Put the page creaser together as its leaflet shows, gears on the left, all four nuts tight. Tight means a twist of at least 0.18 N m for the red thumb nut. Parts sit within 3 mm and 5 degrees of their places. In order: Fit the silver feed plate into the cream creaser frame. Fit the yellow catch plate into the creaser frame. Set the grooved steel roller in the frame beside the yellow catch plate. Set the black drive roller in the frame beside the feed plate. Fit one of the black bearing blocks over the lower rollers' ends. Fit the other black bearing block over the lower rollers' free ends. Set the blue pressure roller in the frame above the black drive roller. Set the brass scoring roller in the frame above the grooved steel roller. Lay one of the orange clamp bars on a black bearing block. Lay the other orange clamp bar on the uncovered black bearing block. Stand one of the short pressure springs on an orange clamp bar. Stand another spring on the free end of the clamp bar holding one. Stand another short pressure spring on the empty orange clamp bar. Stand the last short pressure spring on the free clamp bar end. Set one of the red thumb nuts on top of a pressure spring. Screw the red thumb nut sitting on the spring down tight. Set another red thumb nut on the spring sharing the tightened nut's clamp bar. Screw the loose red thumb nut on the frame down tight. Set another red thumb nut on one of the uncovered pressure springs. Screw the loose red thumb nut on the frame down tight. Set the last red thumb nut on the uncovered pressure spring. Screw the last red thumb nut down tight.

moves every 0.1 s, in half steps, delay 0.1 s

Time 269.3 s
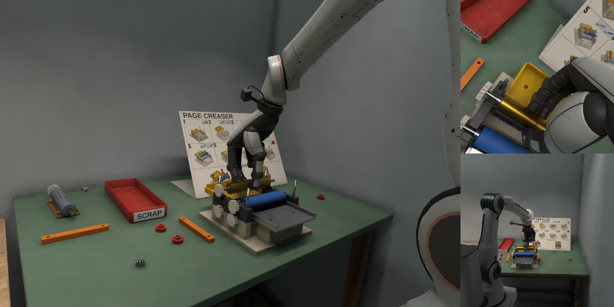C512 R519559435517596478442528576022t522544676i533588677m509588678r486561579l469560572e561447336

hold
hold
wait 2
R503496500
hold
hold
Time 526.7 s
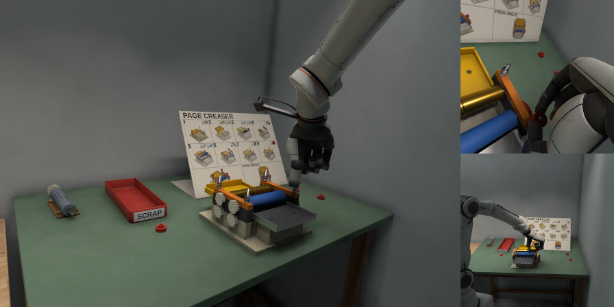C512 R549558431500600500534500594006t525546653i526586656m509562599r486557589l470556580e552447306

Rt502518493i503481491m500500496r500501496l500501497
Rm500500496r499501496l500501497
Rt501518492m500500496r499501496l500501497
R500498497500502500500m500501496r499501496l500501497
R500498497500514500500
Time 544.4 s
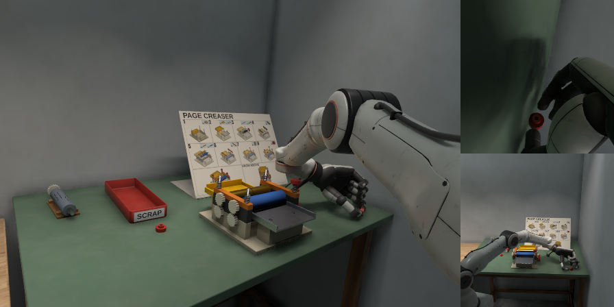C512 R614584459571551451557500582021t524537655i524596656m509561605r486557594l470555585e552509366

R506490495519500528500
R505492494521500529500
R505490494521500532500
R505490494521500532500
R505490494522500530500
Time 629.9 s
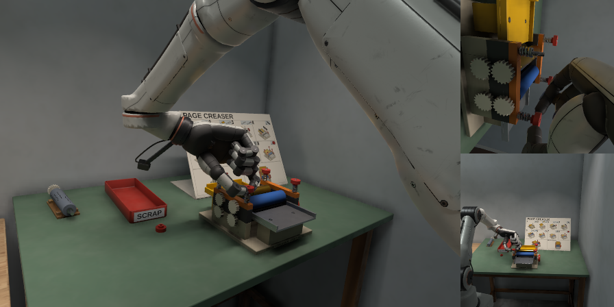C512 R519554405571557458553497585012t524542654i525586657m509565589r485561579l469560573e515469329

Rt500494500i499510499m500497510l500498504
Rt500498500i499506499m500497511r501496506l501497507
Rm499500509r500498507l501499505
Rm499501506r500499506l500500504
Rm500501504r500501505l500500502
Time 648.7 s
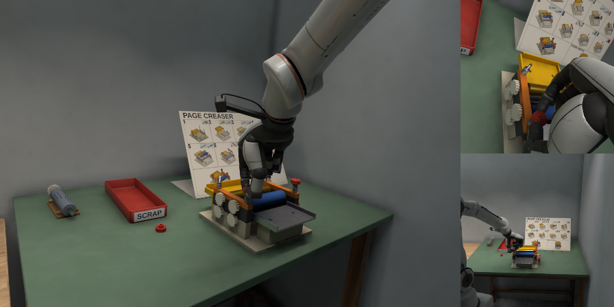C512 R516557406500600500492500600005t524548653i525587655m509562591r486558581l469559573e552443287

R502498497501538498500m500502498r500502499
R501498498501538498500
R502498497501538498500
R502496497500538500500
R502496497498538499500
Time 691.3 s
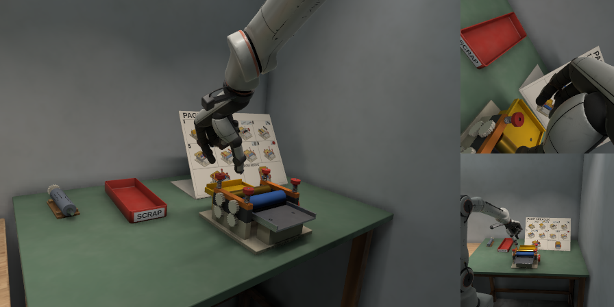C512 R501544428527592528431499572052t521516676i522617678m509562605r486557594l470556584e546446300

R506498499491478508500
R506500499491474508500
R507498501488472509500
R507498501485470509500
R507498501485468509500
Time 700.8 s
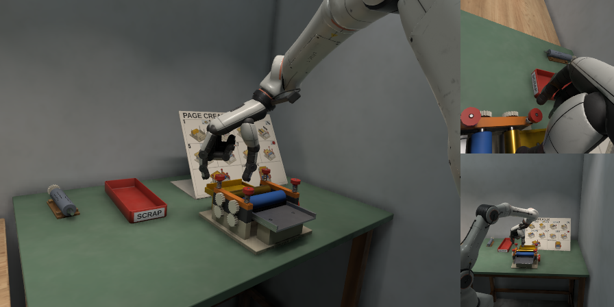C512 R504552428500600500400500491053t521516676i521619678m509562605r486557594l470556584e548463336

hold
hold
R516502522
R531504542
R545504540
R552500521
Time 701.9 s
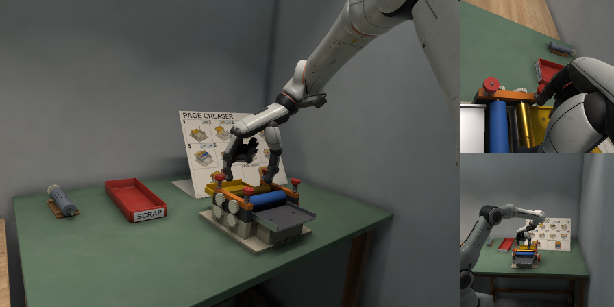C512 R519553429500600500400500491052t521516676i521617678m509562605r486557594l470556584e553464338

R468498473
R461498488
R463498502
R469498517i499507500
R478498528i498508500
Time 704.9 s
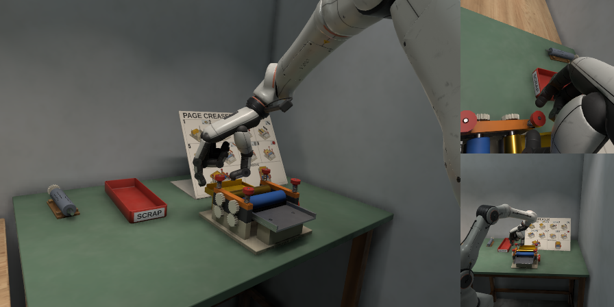C512 R500557428500600500400500491030t524535655i522610674m508562605r486557594l470556584e546465337

Ri502490486
Ri501497494
Ri500497499r500500499
Ri500497500
Rt500502500
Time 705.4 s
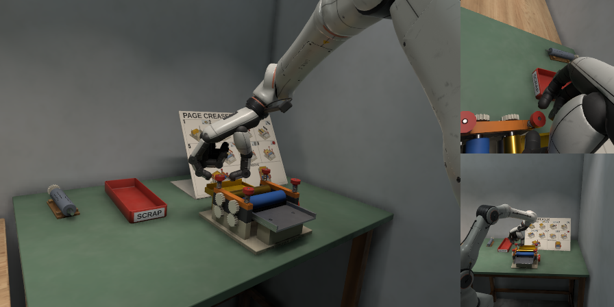C512 R500557428500600500400500491024t524534655i524598656m509562606r486557594l470556585e546465337

Rt500505500i500496500
R501500498500492500500t500505498i501496498m500500498r500500499l500500499
R501500498500486500500t501509497i502491496m500500495r500500496l500500496
R500502497499484502500t500502500i500499500m500500501r500500501l501500500
R500500497499486502500t500501500i500497500m500500501r500501500l501500500
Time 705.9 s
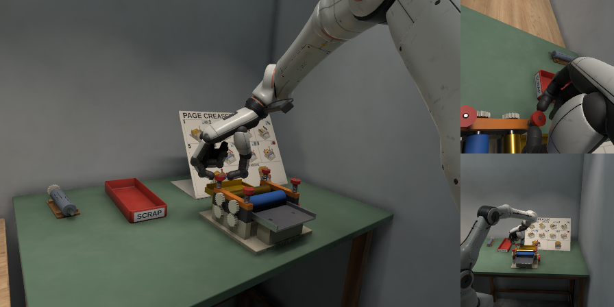C512 R500558428500600500401500484012t524542653i525590654m509562602r486557591l470556582e546466339

R501500498500492500500t500505499i500495499m500500497r500501497l500501497
Rt500498501i500502501m500500501r500500501l500500501
hold
Rt500500502i499502502
Rt500505500i499500500
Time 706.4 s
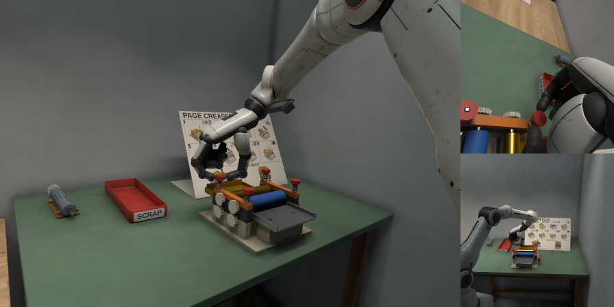C512 R500558428500600500402500479015t524540654i525592656m509561605r486557594l470556584e546468341

Rt500506500
Rt500505500
Rt500502500
R500498497t500498499i500498499
Rt501504497i501493497m500500497r500500497l500500498
Rt502512494i503486494m500499495r500500496l501500496
Rt502517492i503483492r500500496
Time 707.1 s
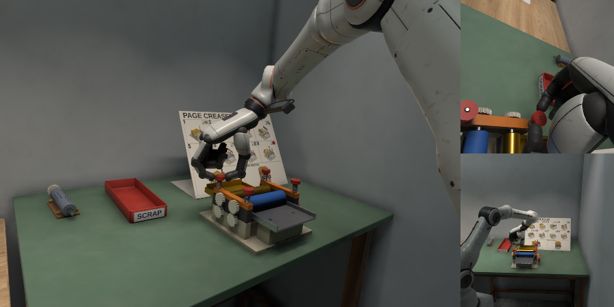C512 R500558428500600500402500479008t524546654i525590655m509561605r486557593l470556584e546468341

Ri503486494m500500495r500500496l501501496
Rt502517493i503484494m500500495r500500496l501501496
Rt502517493r500500496
Ri502484493m500500496r500501496l500501497
Rm500500496r499501496l500501497
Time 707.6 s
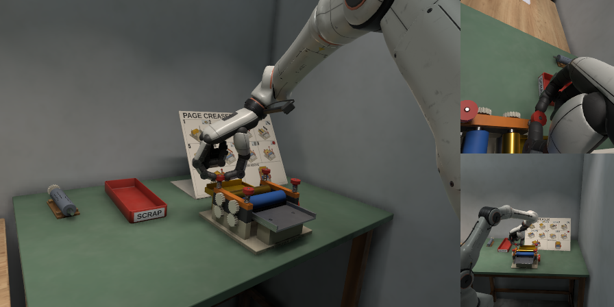C512 R500558428500600500402500479004t525548654i526587655m509561596r486557586l471557578e546468341

hold
Rm500501497r499501497l500501497
hold
hold
R498498499t503518492m500502498r500502498l500501499
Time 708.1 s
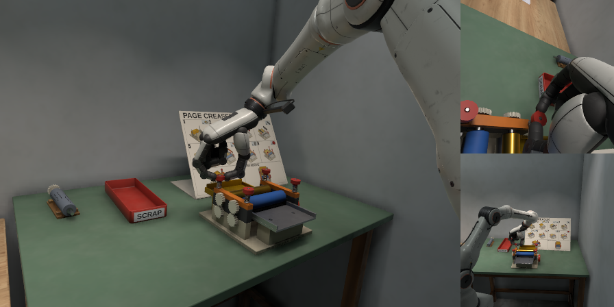C512 R500558428500600500402500479005t524548654i525587655m509562591r486558581l469558573e546468341

hold
hold
R500498497500502500500r500502499
R500498497500516500500
R500498497500530500500
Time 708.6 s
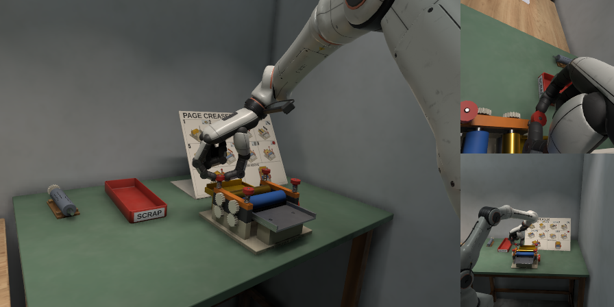C512 R500558428500600500402500481006t525548654i525587655m509564589r486561579l469559572e546468341

R500498497500536500500
R500498497500536500500
R500498497501536498500
R500498497503538500500
R500498497503538500500
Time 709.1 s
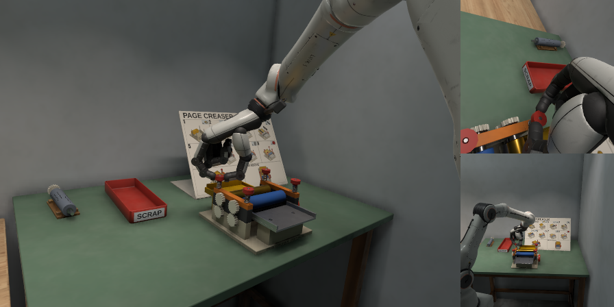C512 R500558428500600499401500514006t525548654i525587655m509564589r486561579l469559572e547461333

R500498497500536500500
R500498497500536500500
R500498500503536500500
R500498497503538500500
R500498497501538498500
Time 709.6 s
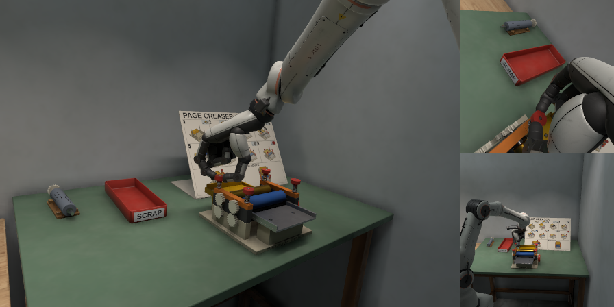C512 R500558428499600499412500548006t525548654i525587655m509564589r486561579l469559572e548455323

R501498498501536498500
R501498498501536498500
R501500498501536498500
R501500498501536498500
R501500498501536498500
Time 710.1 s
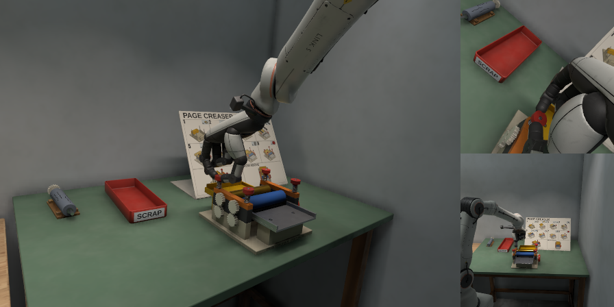C512 R500558427499600499434500575006t524548654i525587655m509564589r486561579l469559572e547451315

R501500498501538498500
R501500498500538497500
R502500497500536497500
R504500498501536498500
R504500498501538498500
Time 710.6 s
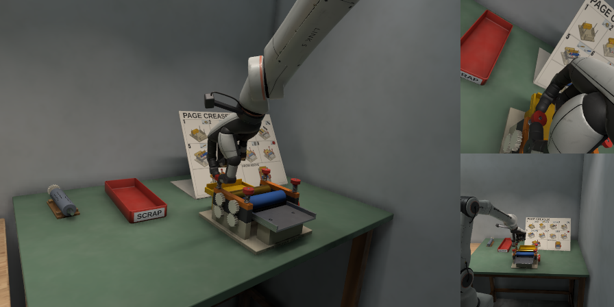C512 R500558427499600500463500593006t523548654i525587655m509564589r486561579l469559572e546449310

R504500498498538499500
R504500498498538499500
R504500498501538498500
R506500499501538498500
R506500499500536497500
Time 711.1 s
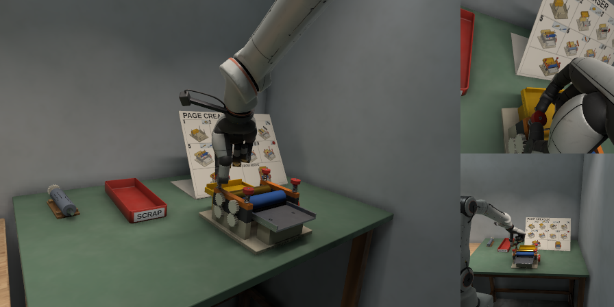C512 R500558427499600500498500600006t523548654i525587655m509564589r486561579l469559572e543448308

R504500498498538499500
R506500499500538500500
R506500499500538500500
R504500498498538499500
R504500498498538499500
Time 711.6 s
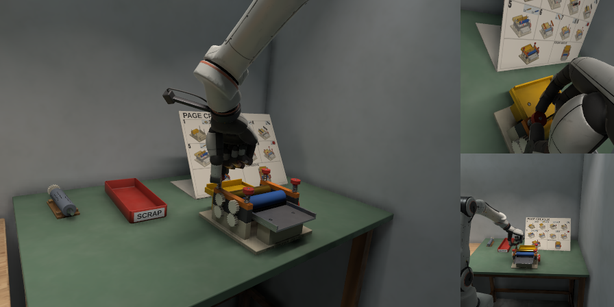C512 R499558427499600501531500595006t521548654i526586655m509564589r486561579l469559572e539450310

R505500496498530499500t507518492
R505500496498520499500
R507500498497514500500
R503498500500496500500
hold
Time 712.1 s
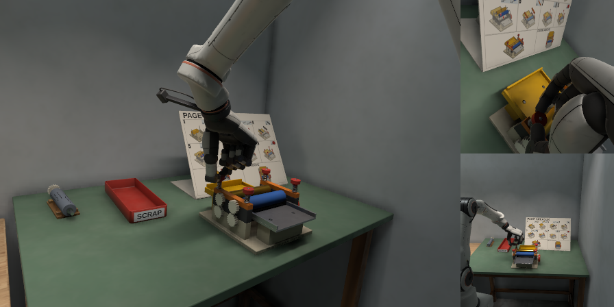C512 R499558427500600500549500587006t521548654i526586655m509564589r486561579l469559572e535452313

R504498498t509519491i502485493
hold
hold
R504498498499514502500
R502498497499522502500
R502498497500516500500
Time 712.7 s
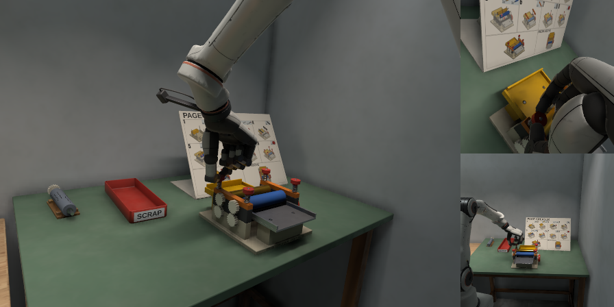C512 R499558427500600501549499587006t522547654i525586655m509564589r486561579l469559572e535452313

hold
hold
R504498498499510502500
R502498497499516502500
hold
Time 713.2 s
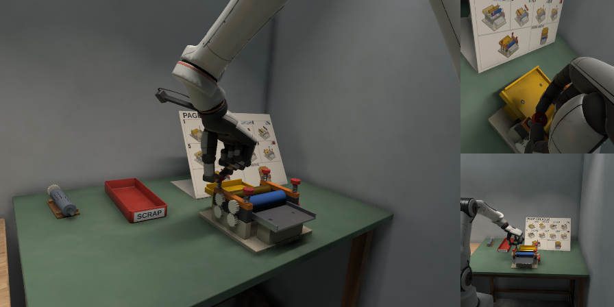C512 R499558427500600501556499583006t522547654i525586655m509564589r486561579l469559572e534453314

hold
Rt502515493
R506498495
R501498498500500500500
hold
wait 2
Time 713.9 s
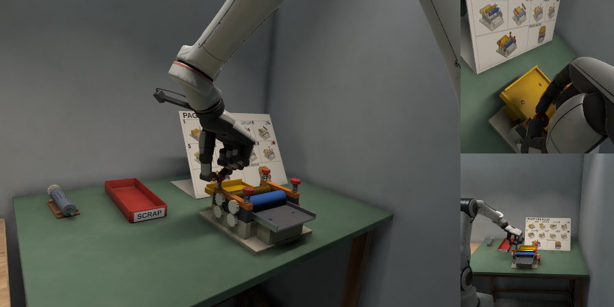C512 R499558428500600501558499582003t528551653i525586655m509564589r486561579l469559572e533453315

R501498498500500500500
hold
Rt501516493i503483492
hold
R501498498500500500500
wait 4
Rt501509497i502490496
Rt500501500i500499500
Rt500499500i500501500
Rt500499499i500501499
Rt500498499i500501499
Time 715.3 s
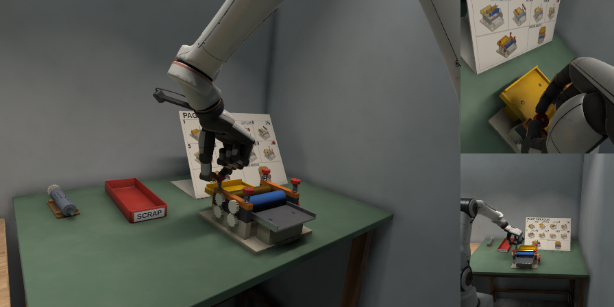C512 R498557428501600501558499582005t527549653i525588656m509564589r486561579l469559572e533453315

Rt500498500i500502500
Rt499491502i499506500m500499505r500499502l500499502
Rt498492502i499507501m500499508r500497509l500499505
Rt498494501i499504501m500499508r500498506l500498505
Rt498498500m500500509r500496506l501497508
Ri500499500m500500508r500497505l501498506
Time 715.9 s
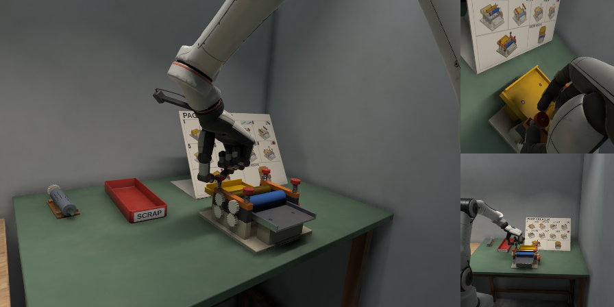C512 R498558428501600501558499582017t526540654i524595656m509562597r486558586l469558577e533453315

Rm500500506l501499505
Rr500500503
Rr500501502l501500502
Rr500501502
hold
Rr500501501
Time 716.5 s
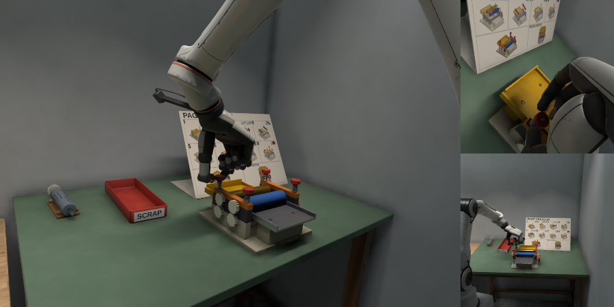C512 R498558428501600501558499582017t524540654i524594656m509562605r486556592l470556584e533453315

R504496498
R506494495500502503500
R509492495500504503500
R505492496
R501492498
R501492498
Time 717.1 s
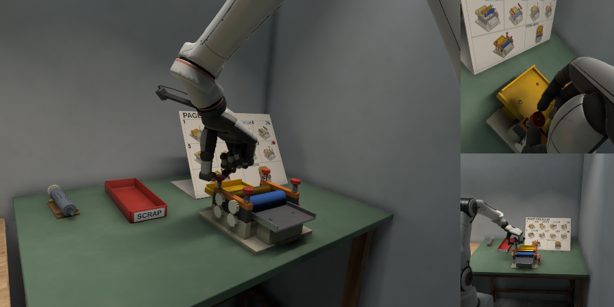C512 R499556427500600501559499581017t524540654i524594656m509562605r486557593l470556585e534453314

R502488497
R501484496
R501482496
R502482494
R501480493
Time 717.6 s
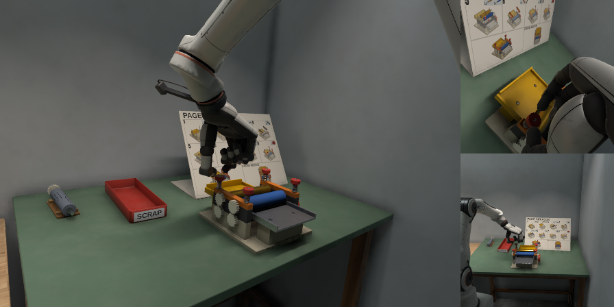C512 R499553426500600501559499581017t524540654i524594656m509562605r486557593l470556585e534452313

R499480492
R498482486
R497482478
R495480474t499494500i499505500
R495480471t498489506i498510506
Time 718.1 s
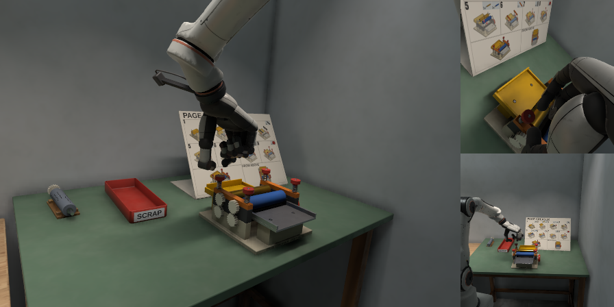C512 R498548423500600501559499581017t524539654i524594656m509562605r486557593l470556585e536451310

R495484471t495486515i497515517
R495482471t498486520i499511519
R495482471t501483515i499515513
R496482469t501483507i500515505
R496482469t500484502i500519502
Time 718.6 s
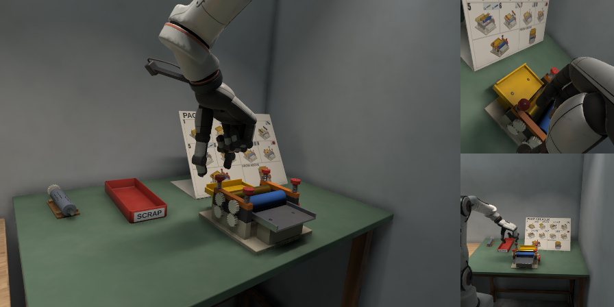C512 R496543415500600502559499581052t522516676i521617677m509562605r486557593l470556585e538448304

R496482469t500483500i500518500
R493484469t501481500i500514501
R495482471t500482498i500514498
R495482471t499488498i500511498
R495482471
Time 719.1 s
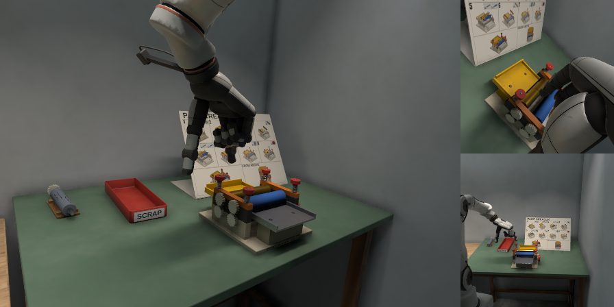C512 R494539407500600502559499581094t522488676i521643677m509562605r486557593l470556585e540446298

R496484469
R496482469
R493482469
R495484471
R495484471
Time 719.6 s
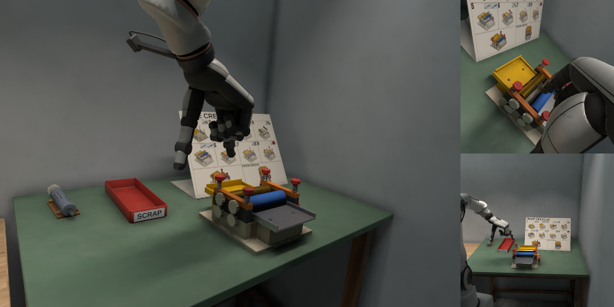C512 R492534399500600502559499581100t521484675i521649676m509562605r486557593l470556585e543445293

R495482471
R495482471
R496484469
R495484471
R497482472
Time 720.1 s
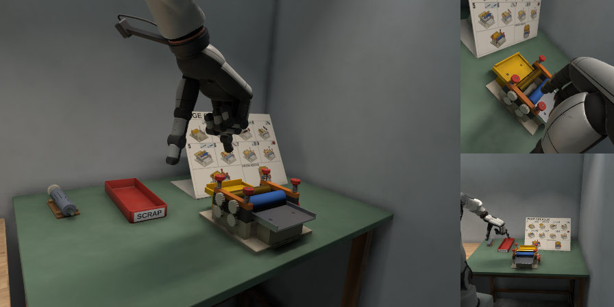C512 R491530391500600502559499581100t521484675i521649676m509562605r486557593l470556585e546444288

R495484474
R495484474
R495486474
R495486474
R497486478
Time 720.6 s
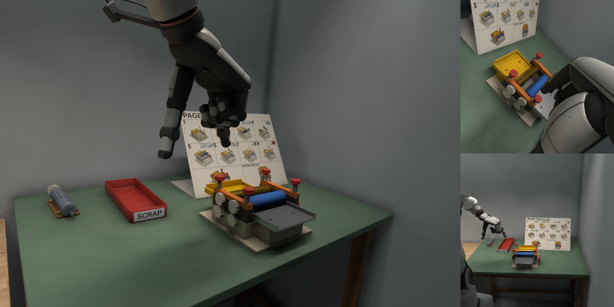C512 R489526383500600502559499581100t521484675i521649676m509562605r486557593l470556585e549443285

R498488480
R499492484
R499492489
R499492489
R499492489499500502500
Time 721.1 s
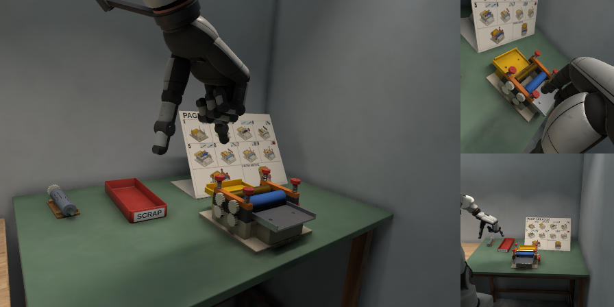C512 R487523379500600502559499581100t521484675i521649676m509562605r486557593l470556585e551443283

R500494490
hold
hold
hold
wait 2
R504500501
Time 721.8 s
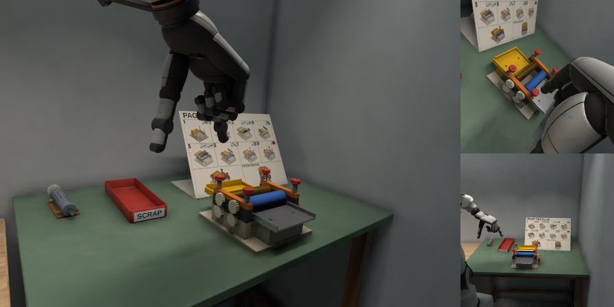C512 R487522377499600501559500581100t521484675i521649676m509562605r486557593l470556585e552443282

hold
hold
hold
hold
hold
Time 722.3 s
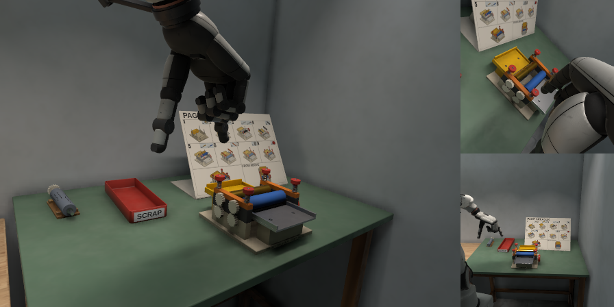C512 R487522377499600501559500581100t521484675i521649676m509562605r486557593l470556585e552443282

hold
hold
hold
hold
hold
